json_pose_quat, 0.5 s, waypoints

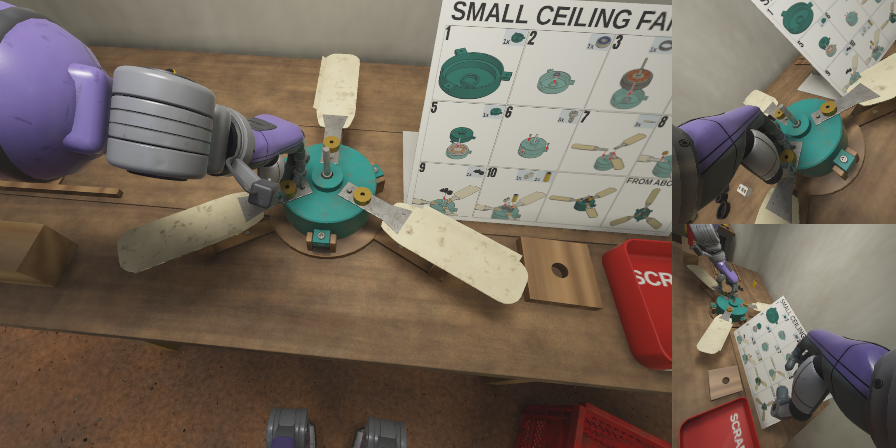R 364 -415 324, 0 0 -100, 74 67 0, 16, tips 17 25 106, 17 69 108, 6 44 74, -10 40 66. L 417 103 95, 0 1 -100, -93 37 1, 18, tips 16 -31 124, 23 -63 126, 6 -63 125, -10 -40 61. Base. Head 6 61. Camera 159 7 469, 48 5 -88, 10 -100 0
{"right": {"position": [0.364, -0.415, 0.324], "rotation": [0.003, 0.404, 0.915, -0.001], "gripper": 0.016, "thumb": [0.017, 0.025, 0.106], "index": [0.017, 0.069, 0.108], "middle": [0.006, 0.044, 0.074], "ring": [-0.010, 0.040, 0.066]}, "left": {"position": [0.417, 0.103, 0.095], "rotation": [0.003, -0.563, 0.827, 0.005], "gripper": 0.018, "thumb": [0.016, -0.031, 0.124], "index": [0.023, -0.063, 0.126], "middle": [0.006, -0.063, 0.125], "ring": [-0.010, -0.040, 0.061]}, "base": [0.000, 0.000, 0.000], "head": [0.097, 1.070]}

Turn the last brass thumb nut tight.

{"right": {"position": [0.364, -0.416, 0.323], "rotation": [0.003, 0.404, 0.915, -0.002], "middle": [0.006, 0.043, 0.074]}, "left": {"position": [0.417, 0.103, 0.094], "rotation": [-0.001, -0.215, 0.977, 0.002], "gripper": 0.003, "thumb": [0.016, -0.049, 0.118], "index": [0.022, -0.052, 0.122], "middle": [0.006, -0.055, 0.122], "ring": [-0.010, -0.041, 0.057]}, "head": [0.098, 1.069]}
